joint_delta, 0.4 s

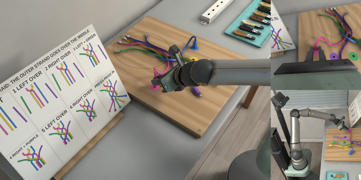R joints -98 33 -74 108 1 24 43, 539 292 42, 73 -8 -68, -11 -99 0, 17. Torso joints 315. Camera 184 870 751, 41 -52 -75, -79 -61 0

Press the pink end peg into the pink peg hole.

R505505506505503491502483
